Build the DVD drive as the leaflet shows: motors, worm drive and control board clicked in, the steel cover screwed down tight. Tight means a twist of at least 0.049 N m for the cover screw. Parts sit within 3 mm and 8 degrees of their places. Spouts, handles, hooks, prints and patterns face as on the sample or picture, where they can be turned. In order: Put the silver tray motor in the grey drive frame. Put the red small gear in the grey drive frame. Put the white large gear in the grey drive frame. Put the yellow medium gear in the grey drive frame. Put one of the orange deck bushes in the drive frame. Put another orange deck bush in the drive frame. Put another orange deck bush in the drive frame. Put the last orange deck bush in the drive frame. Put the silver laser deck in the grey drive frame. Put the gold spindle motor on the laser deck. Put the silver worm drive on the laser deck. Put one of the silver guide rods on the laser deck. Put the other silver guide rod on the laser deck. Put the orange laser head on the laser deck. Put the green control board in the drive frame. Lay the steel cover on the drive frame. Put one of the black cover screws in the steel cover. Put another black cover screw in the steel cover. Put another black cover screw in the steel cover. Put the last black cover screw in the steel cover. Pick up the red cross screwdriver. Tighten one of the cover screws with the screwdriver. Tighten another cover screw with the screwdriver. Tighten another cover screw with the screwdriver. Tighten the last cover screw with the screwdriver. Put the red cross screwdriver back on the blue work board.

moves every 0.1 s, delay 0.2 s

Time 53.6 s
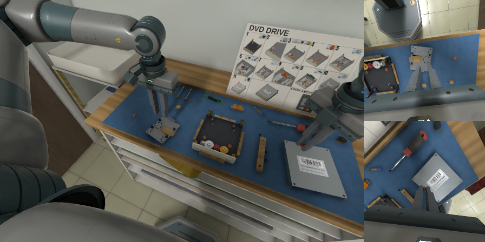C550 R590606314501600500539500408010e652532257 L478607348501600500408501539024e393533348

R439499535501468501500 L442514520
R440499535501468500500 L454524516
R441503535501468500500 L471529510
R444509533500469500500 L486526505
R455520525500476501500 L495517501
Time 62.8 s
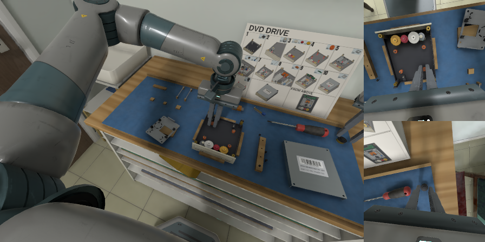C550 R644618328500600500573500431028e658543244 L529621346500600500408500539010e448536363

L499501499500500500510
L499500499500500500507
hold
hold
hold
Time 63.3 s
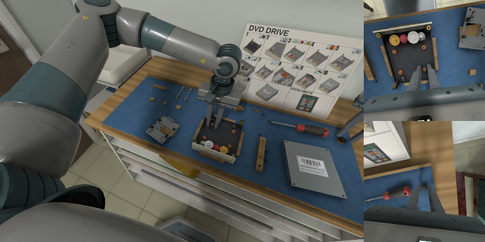C550 R644618328500600500573500431028e658543244 L529623346500600500408500539020e448537363

hold
hold
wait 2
L499492500
L498484500
L496470500500498500500
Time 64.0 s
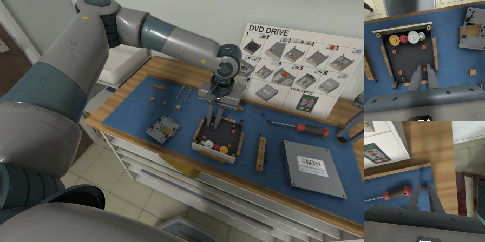C550 R644618328500600500573500431028e658543244 L529623346500600500408500539017e448537363

L490461499500494500500
L474463498500481500500e473475495
L456471496500468500500
L442483494500456500500
L434492494500450500540
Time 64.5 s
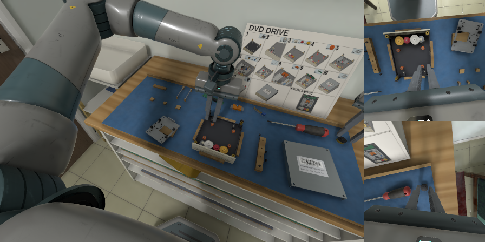C550 R644618328500600500573500431028e658543244 L526613346500600500406500533017e444531362

L431497494500447500540
L430499494500447500540e431500484
L431500493500447500540e431500480
L434502493499449500540e434502477
L443510494499456500534
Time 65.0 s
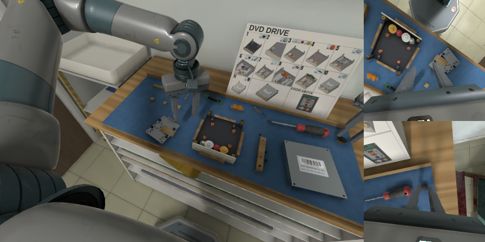C550 R644618329500600500573500431028e658543244 L500608344500600500407500463072e420527358

L455518495499466500500
L471523497500478501500
L485522498
L494515499
hold
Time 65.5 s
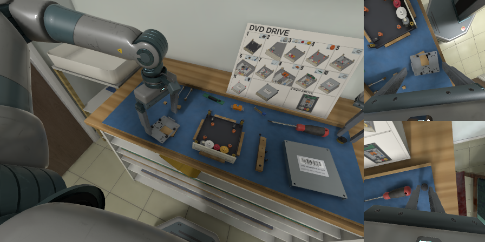C550 R644617329500600500573500431028e658543245 L481614342501600500437500422121e398531350

hold
hold
hold
L500506499
L500513499
L499517499
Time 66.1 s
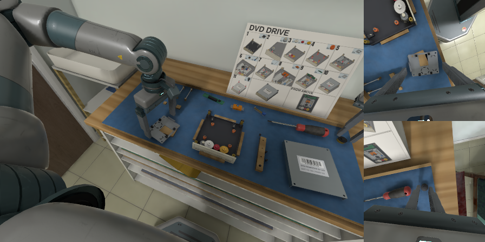C550 R644617329500600500573500431028e658543245 L480617342500600500439500421121e398533350

L499516499
L499511499
hold
hold
hold
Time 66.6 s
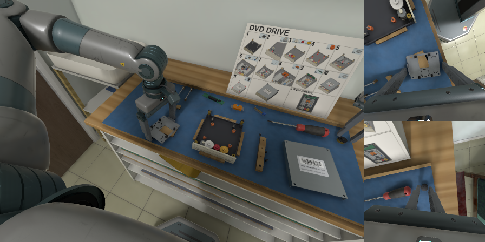C550 R644617329500600500573500431028e658543245 L480622342500600500439500421121e398536351

hold
L500499499500500500460
L500499499500500500460
L500499499500500500460
L500499500500500500490
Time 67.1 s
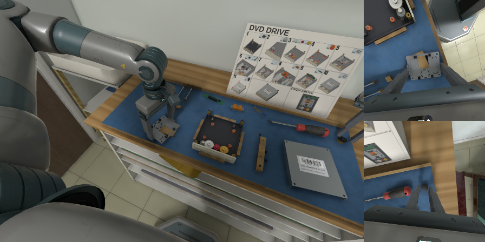C550 R644617329500600500573500431028e658543245 L480623342500600500439500421103e398536351

L500499500500500500490
L499499499500500500490
L499499499
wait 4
R500502499 L500493499
R500506499 L500486499
R500508499 L501472499500498499500e499482496
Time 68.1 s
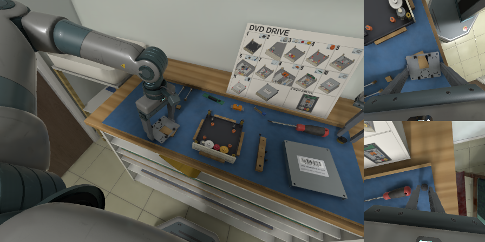C550 R644617329500600500573500431028e658543245 L480623342500600500439500421103e398536351

R500507499 L505461498500494500500
L520461496500480500500
R500501499500500500472 L537468493500464500500
L552481491500450500500e558478519
L560490490500442500500e568479519
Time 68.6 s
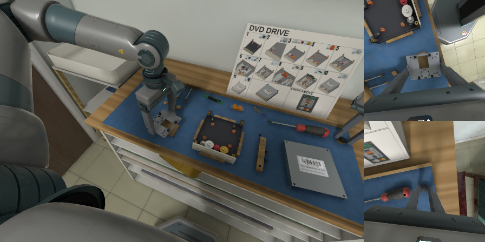C550 R645620329500600500573500431028e659544245 L483612342500600500448500414103e399530350

L564496489500439499500e572482517
L564498488500437499500e573484513
L564499488500437499500e572486509
L564500488500436499500e572487505
L563501488500437499500
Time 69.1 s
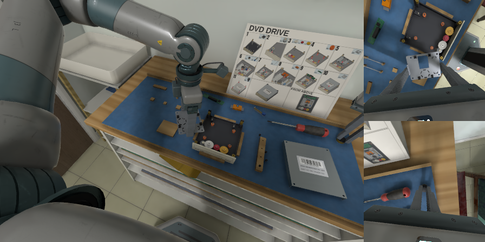C550 R644620329500600500573500431013e658544245 L507608338499600500524500403103e424522357

L560504489501440499500
L549515491501451499500
L536526493501464499500
L520529496500479499500
L509525498
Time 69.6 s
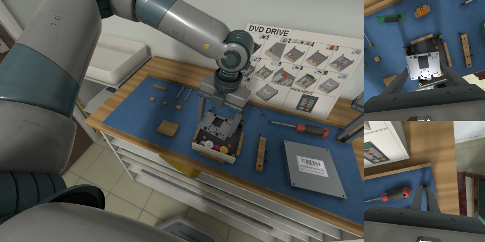C550 R644620329499600500573500431013e658544245 L530611334499600500586501449103e451518358

L502515499
hold
L499502499
hold
hold
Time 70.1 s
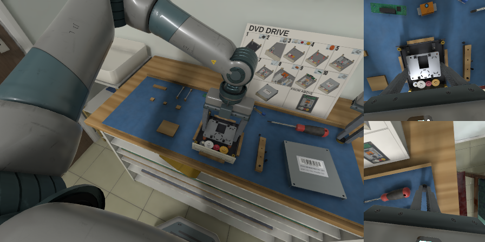C550 R644620329500600500573500431013e658544245 L534619333500600500592500461103e458523359

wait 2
L499501499
L500503499
L500505499e503502500
L499505499
L499505500
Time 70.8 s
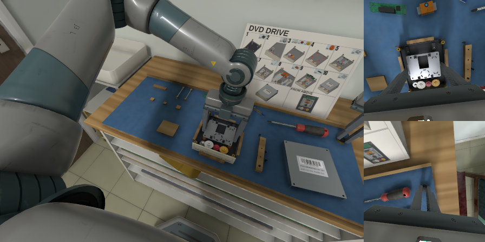C550 R644620329500600500573500431013e658544245 L534620333500600500592500460103e458523359

L499505500
hold
L499502499500499500510
L499500499500499500507
hold
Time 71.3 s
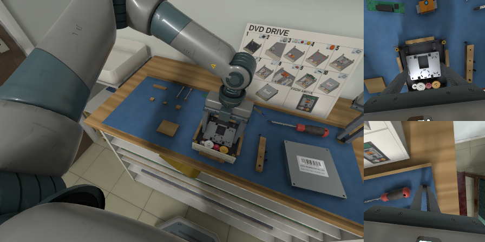C550 R644620329500600500573500431013e658544245 L534622333500600500592500460106e459524359

hold
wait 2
R499495499 L499492500
R499488499 L498483501
R499473500 L496469505
R496460500 L493460511
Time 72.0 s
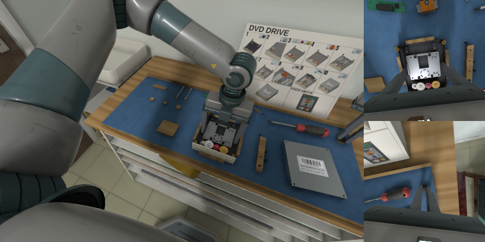C550 R644620328500600500573500431013e658544245 L534621333500600500592500461110e459524359

R483454500500499500500 L486463527
R467456500500497500500 L479473543500500500460
R449469500500496500500e493483513 L473485556500500500460e461501502
R437481501500494500500e491486519 L470493562500500500460
R430491500500494500500 L470497565500500500460
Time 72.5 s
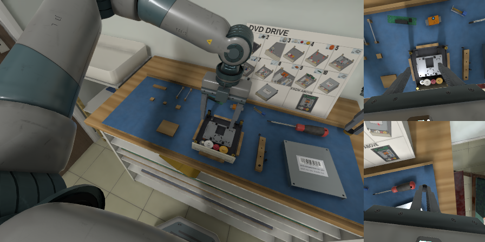C550 R639606329500600500574500432013e657539245 L529609343500600500592500461077e451518359

R428496499500494500500 L470499565501500500463
R427498499500494500500 L470499565
R427499499500493501500 L469500565
R427499499500493501500e481494536 L469501565
R427499499499493501500e478493539 L470504563
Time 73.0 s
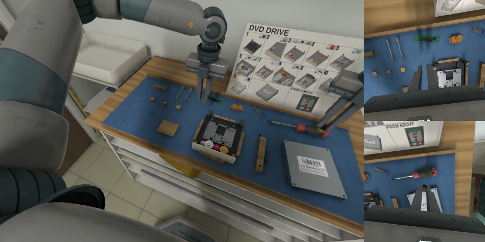C550 R612602329501600500579500439013e654535253 L518608368500600499592500461016e437521359

R427499499500494501500e475491540 L474513555
R427499499500494501500 L478523544
R427499499500494501500 L486528528
R427499499500493501500 L493525515
R427499499500493500500 L497517505
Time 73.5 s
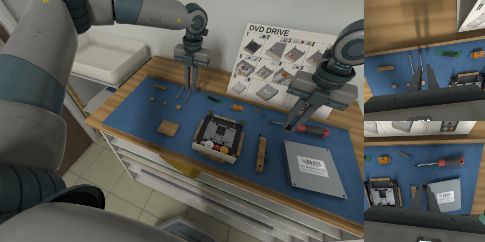C550 R584603329500600500584500446013e646531267 L508612390500600499592499461016e430527360

R427499499500493500500
R427499499500494500500e456494544
R427500499500494501500e452495543
R428503499500494501500e450497541
R431509499500494501500
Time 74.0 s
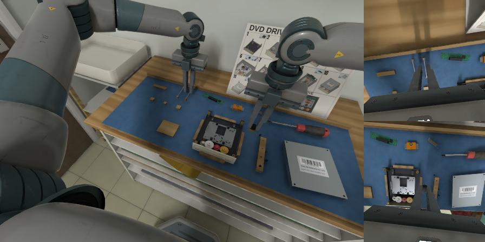C550 R556602329501600500589499454013e630529285 L507618392500600500592500461016e430531360

R446521499500495501500
R463531499
R481532499500498501500
R492526499
R498516498
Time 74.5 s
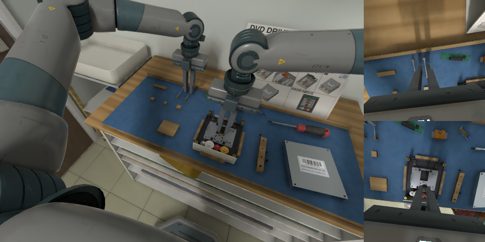C550 R533609329500600499591500460013e613531299 L507618392500600500592500461016e431531360

hold
R500503498501500500500
hold
hold
hold
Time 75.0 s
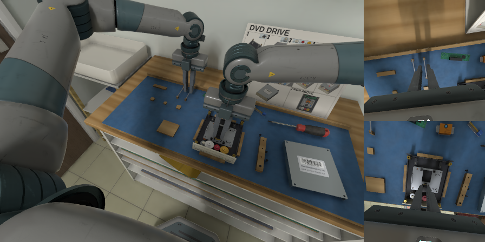C550 R532615329500600500592500460013e611535301 L507618392500600500592500461016e430531360

hold
hold
R501499499 L501499498
R502499498 L502499498
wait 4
R501503499
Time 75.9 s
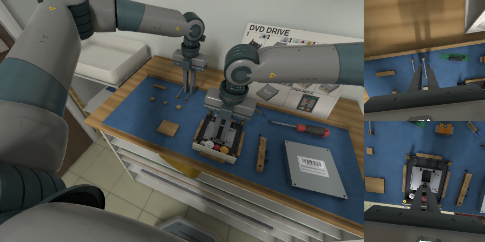C550 R532615329500600500592500460013e612535301 L508618392500600500592500461016e431531360

R501507498
R501510498
R501512498
R501513499
R501516499
hold
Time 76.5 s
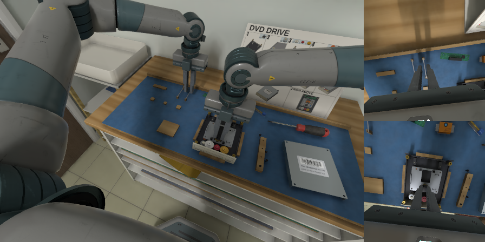C550 R533617329500600501592501460013e612537301 L508618392500600500592500461016e431532361

hold
R501510499
R501506499
R501502499
R501499499
hold
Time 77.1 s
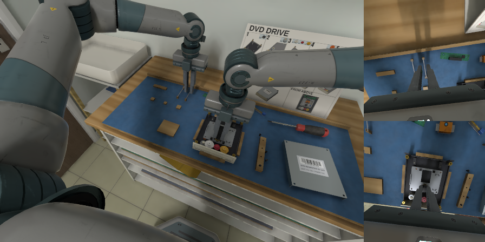C550 R533617329500600501592500460013e612537302 L508618393500600500592500461016e431532361

hold
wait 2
R501499499
hold
R501499499500500500510
R501499499500500500508
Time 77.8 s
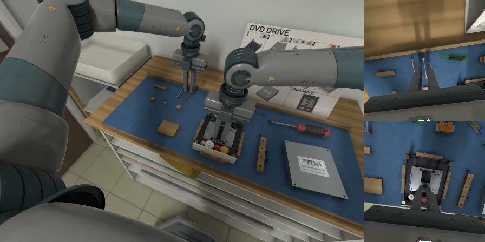C550 R533617328500600500592500460013e612537301 L508618392500600500592500461016e431531360

hold
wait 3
R500498498
R500491499
R502483500500502500500e499486498
R509475505500511500500e504481494
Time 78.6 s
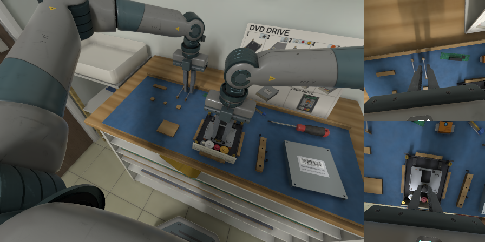C550 R533617328500600500592500460021e612537301 L508618392500600500592500461016e431531360

R519472512500523500500e510481490
R531478522500538500500
R542486529500550500497
R548493534500558500500
R551497536500562499500
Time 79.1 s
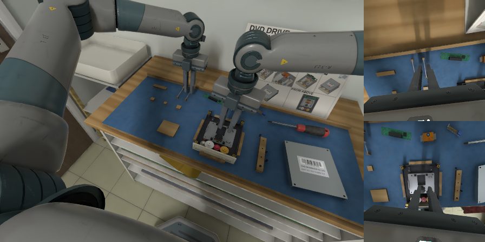C550 R539609333500600500578500438021e615531298 L508618392500600500592500461016e431532360

R552498537501563499500e515497488
R552499537501564499500e512497490
R552499537501564499500e511499491
R552500536501564500500e508500494
R552500536501563500500
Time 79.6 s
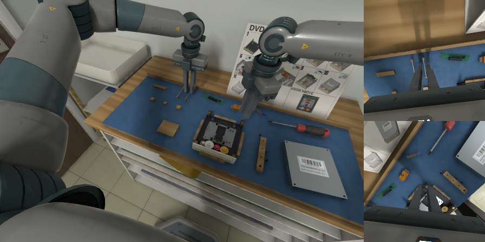C550 R558608348500600499506499400018e622530293 L508618392500600500592500461016e431531360

R551502536501562499500
R544511531501554499500
R535522524500543499500
R522528515501527500500
R511527507501514500500
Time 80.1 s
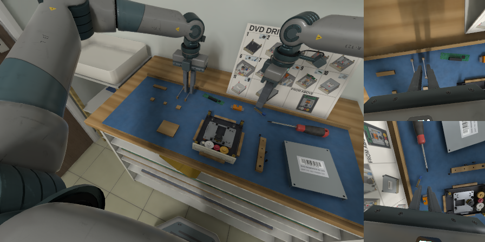C550 R577610362500600499431500428018e624530291 L508619392500600500592500461016e430532360

R504518502
hold
hold
R500500499
hold
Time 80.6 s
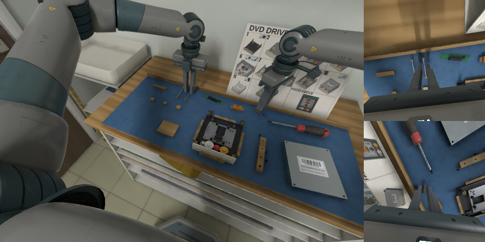C550 R581618365500600500419500442018e624536292 L507619392500600500592500461016e430532360

hold
R500505498500499500500
R499511498
R499514498
R499513499500499500500
R500509499
hold
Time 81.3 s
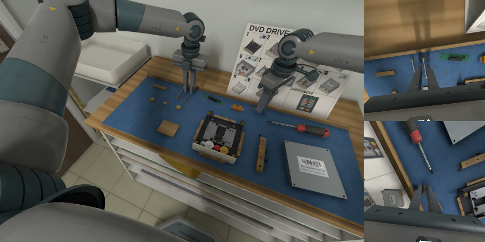C550 R581621365500600500419500441018e624537292 L507619392500600500592500461016e430532360

hold
hold
R500499499500500500482
hold
hold
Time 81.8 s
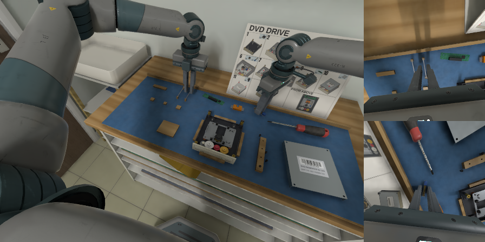C550 R581623365500600500420500440018e624539293 L507619392500600500592500461016e430532360

hold
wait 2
R500493499 L501503499500499500500
R500486498 L501508499
R499471498 L501510499
R496461495500503500500 L501509499500499500500
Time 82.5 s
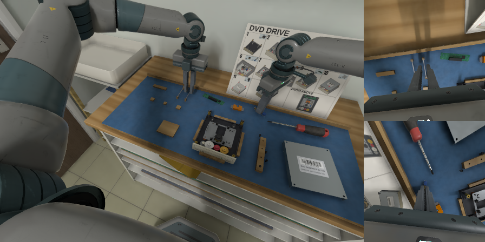C550 R581622365500600500420500440003e624539293 L508619392500600500592500461016e430532360

R483459484500514500500e497471496 L501506498
R468465471500526500500e497470495 L501503498500499500485
R456478459500536500500
R448488453500541500500 L500499499500500500500
R446495450499544500500
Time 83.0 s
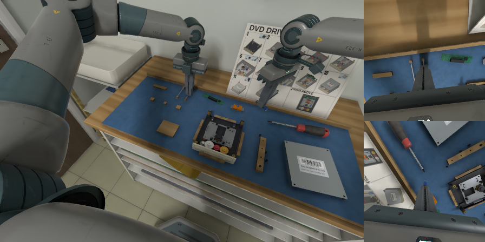C550 R575609360500600500411500454003e624530291 L508622392500600500593500462002e431533361

R445499449499545500500
R445501449499545501500
R446505450499543501500e479482509
R455515459499536501500e481491511
R467525469499527500500
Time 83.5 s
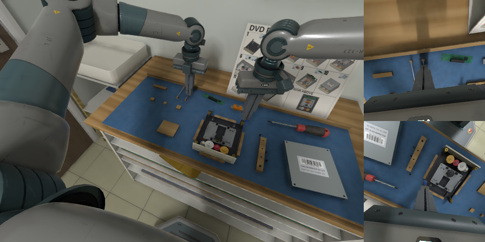C550 R554608341501600500401501511003e621521291 L508622392500600500593500462002e431533361

R481528481499517500500
R491525490
R497516495
hold
R500502499501500501500
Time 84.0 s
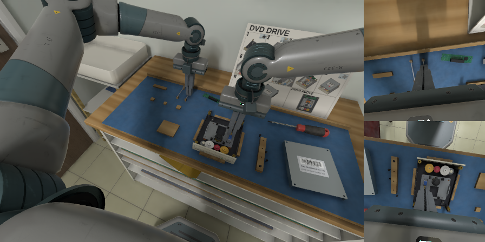C550 R544617331501600499409501540003e615520295 L508622392500600500593500462002e432533361

R500500499
hold
hold
R500502498
R499505496
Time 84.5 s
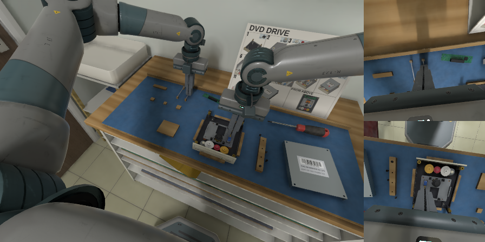C550 R544618331500600500409500541003e615521295 L508622392500600500593500462002e431533361

R499509496
R499512497
R500514498
R500518498
R500518498
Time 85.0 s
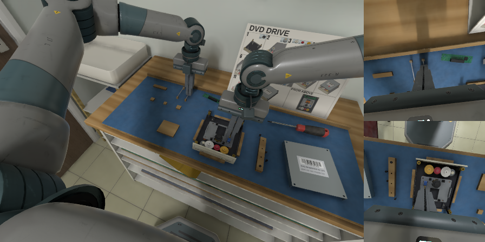C550 R543619331499600499409500541003e615522296 L508622392500600500593500462002e432534361

R500516498
R500513498
R500509498
R500505498
R500502498 L501499499
